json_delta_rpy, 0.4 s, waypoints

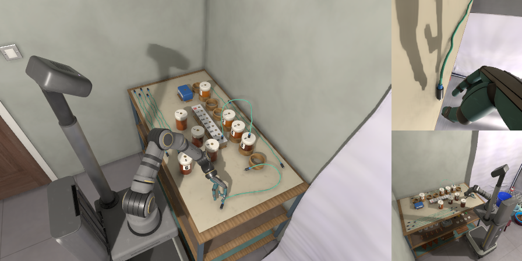R 425 -18 50, -46 -62 -64, 77 -64 6, 13, tips 13 22 104, 13 58 105, 6 36 62. Base. Camera 58 -501 1187, 30 61 -73, 90 -43 0

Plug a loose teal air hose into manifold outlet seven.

{"arm": {"position": {"x": 6.2, "y": -7.9, "z": -10.6}, "rotation": {"roll": 0.0, "pitch": 0.5, "yaw": -6.1}, "grip": 0.17, "thumb": {"thumb_x": 0.0, "thumb_y": -0.9, "thumb_z": 0.1}, "index": {"index_x": -0.1, "index_y": 0.7, "index_z": 0.1}, "middle": {"middle_x": 0.0, "middle_y": 0.0, "middle_z": 0.1}}}
